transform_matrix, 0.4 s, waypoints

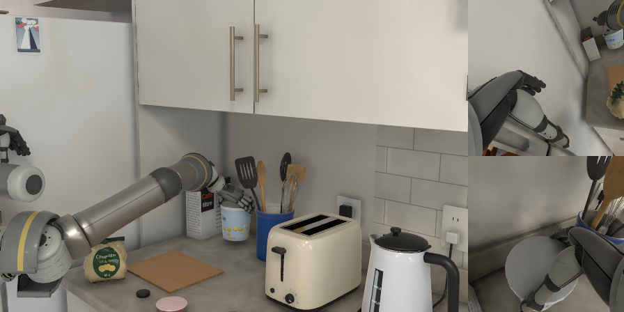R 772 -626 132, 50 -10 -86, -19 -98 0, 81, tips 13 -21 98, 18 98 99, 3 96 101, -10 92 101, -23 91 83. L 377 -59 369, 19 -16 -97, -97 13 -21, 81, tips 13 10 103, 18 -89 104, 3 -90 105, -11 -90 102, -24 -88 86. Camera -873 -655 596, 98 2 -17, 2 -100 0
right matrix: 0.843 -0.193 0.502 0.772 -0.164 -0.981 -0.102 -0.626 0.512 0.004 -0.859 0.132; gripper: 0.081; thumb: 0.013 -0.021 0.098; index: 0.018 0.098 0.099; middle: 0.003 0.096 0.101; ring: -0.010 0.092 0.101; little: -0.023 0.091 0.083
left matrix: -0.165 -0.968 0.191 0.377 -0.977 0.135 -0.163 -0.059 0.132 -0.214 -0.968 0.369; gripper: 0.081; thumb: 0.013 0.010 0.103; index: 0.018 -0.089 0.104; middle: 0.003 -0.090 0.105; ring: -0.011 -0.090 0.102; little: -0.024 -0.088 0.086

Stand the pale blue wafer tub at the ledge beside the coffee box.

right matrix: 0.823 -0.285 0.492 0.788 -0.241 -0.959 -0.151 -0.644 0.515 0.006 -0.857 0.115; thumb: 0.013 0.016 0.106; index: 0.013 0.071 0.105; middle: 0.007 0.082 0.104; ring: -0.009 0.092 0.101
left matrix: -0.165 -0.968 0.191 0.377 -0.977 0.135 -0.163 -0.058 0.132 -0.213 -0.968 0.369
